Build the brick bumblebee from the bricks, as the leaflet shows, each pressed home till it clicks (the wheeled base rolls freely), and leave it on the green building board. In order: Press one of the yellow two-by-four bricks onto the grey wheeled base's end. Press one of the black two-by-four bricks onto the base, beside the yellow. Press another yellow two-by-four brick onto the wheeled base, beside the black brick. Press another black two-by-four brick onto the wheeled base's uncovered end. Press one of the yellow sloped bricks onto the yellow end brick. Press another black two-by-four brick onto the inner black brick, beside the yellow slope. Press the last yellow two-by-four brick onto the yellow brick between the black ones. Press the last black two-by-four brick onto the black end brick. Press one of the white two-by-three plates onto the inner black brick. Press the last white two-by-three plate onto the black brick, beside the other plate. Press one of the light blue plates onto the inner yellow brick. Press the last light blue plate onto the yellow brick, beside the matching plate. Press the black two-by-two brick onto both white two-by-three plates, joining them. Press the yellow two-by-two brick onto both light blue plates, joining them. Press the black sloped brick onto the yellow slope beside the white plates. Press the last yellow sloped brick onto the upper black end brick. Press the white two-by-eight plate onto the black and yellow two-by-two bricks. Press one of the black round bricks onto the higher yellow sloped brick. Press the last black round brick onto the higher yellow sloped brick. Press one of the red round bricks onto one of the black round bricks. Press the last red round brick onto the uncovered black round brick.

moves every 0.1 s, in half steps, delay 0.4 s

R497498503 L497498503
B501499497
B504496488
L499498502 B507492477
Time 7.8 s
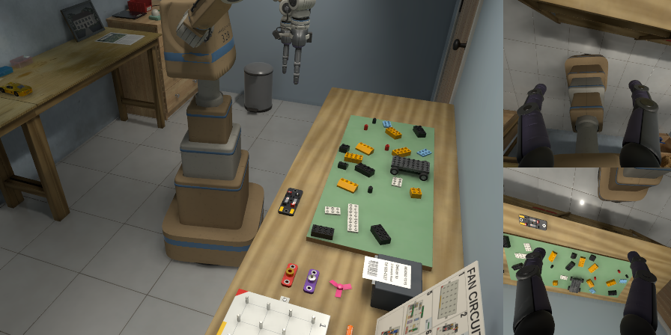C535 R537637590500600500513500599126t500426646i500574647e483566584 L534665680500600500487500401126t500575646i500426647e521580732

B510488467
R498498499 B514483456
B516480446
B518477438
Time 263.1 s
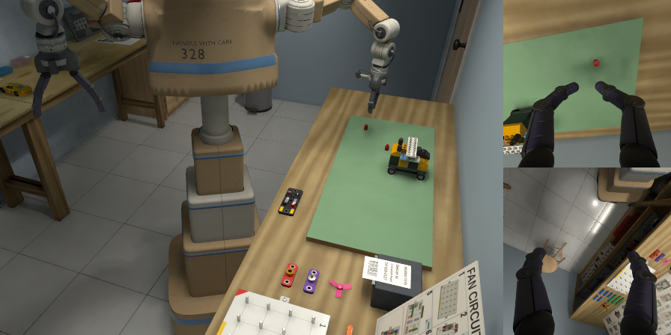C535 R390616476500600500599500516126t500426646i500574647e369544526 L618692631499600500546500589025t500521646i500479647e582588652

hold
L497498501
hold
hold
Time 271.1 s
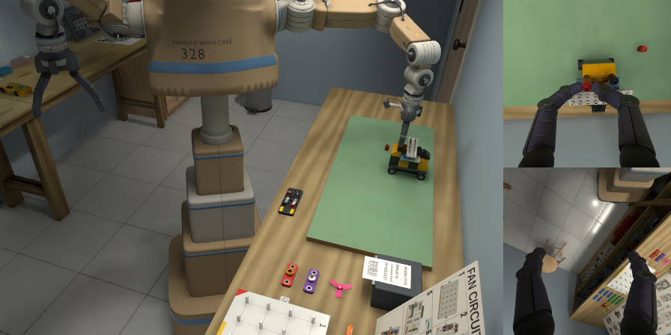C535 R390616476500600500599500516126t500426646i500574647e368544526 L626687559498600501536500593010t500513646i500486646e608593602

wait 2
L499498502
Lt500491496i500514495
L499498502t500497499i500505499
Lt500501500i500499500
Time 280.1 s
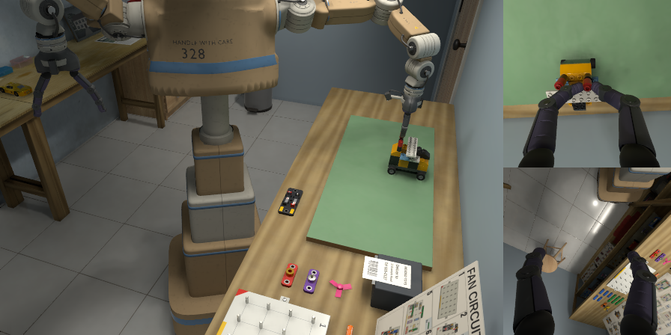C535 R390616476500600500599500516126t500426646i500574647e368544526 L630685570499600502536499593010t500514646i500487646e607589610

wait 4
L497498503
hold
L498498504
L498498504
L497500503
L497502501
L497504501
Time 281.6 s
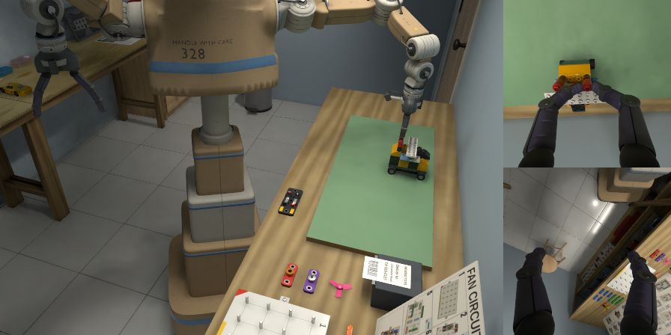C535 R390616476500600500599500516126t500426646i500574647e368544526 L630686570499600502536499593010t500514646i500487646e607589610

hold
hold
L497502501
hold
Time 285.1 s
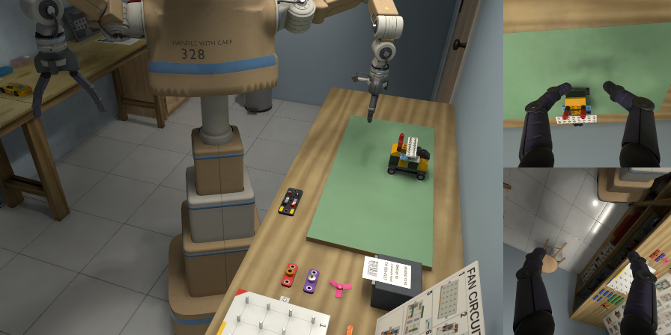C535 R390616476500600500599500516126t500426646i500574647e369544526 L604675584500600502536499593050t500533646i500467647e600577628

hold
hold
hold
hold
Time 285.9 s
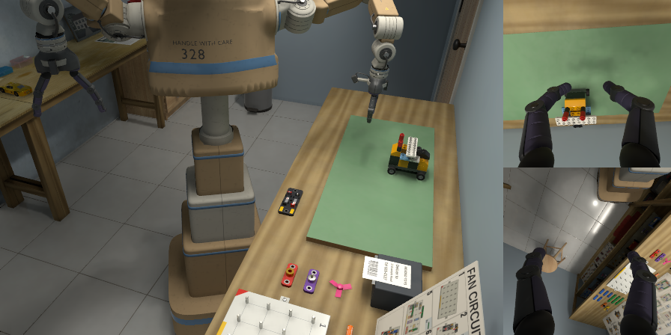C535 R390616476500600500599500516126t500426646i500574647e369544526 L604675584499600502536499593050t500533646i500467647e600577628

hold
hold
hold
hold
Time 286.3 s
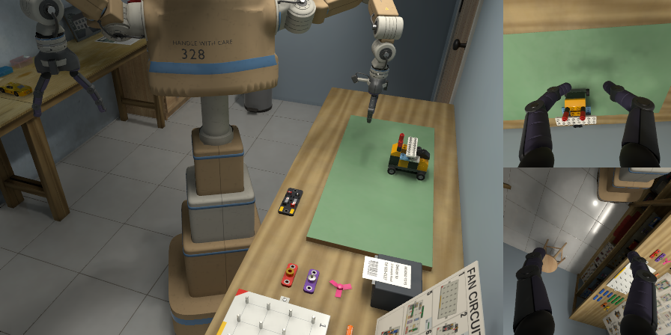C535 R390616476500600500599500516126t500426646i500574647e369544526 L604675584499600502536499593050t500533646i500467647e600577628

done
